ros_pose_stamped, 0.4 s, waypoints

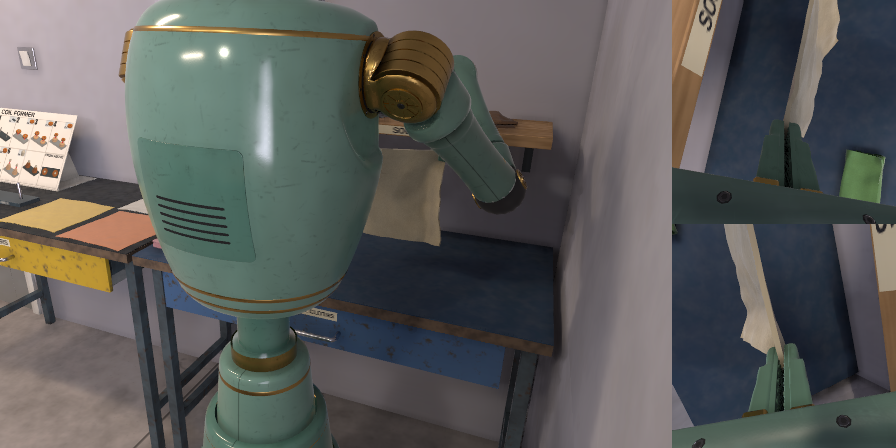R 503 -196 1105, 37 15 -92, 93 1 38, 3. L 500 40 1103, 33 -52 -79, -93 -2 -38, 3. Base. Camera -692 -464 1390, 85 39 -36, 42 -91 2
right_pose: {position: {x: 0.5027, y: -0.1957, z: 1.1054}, orientation: {x: 0.678, y: 0.706, z: 0.185, w: 0.085}}
right_gripper: {position: 0.0032}
left_pose: {position: {x: 0.5003, y: 0.0402, z: 1.1033}, orientation: {x: 0.637, y: -0.698, z: 0.322, w: 0.056}}
left_gripper: {position: 0.0028}
base: {forward: 0.0000, left: 0.0000, turn_left: 0.000}

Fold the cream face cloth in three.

right_pose: {position: {x: 0.5027, y: -0.1947, z: 1.1056}, orientation: {x: 0.680, y: 0.704, z: 0.187, w: 0.081}}
right_gripper: {position: 0.0039}
left_pose: {position: {x: 0.4999, y: 0.0408, z: 1.1034}, orientation: {x: 0.640, y: -0.695, z: 0.321, w: 0.056}}
left_gripper: {position: 0.0039}
base: {forward: 0.0019, left: -0.0338, turn_left: -0.005}
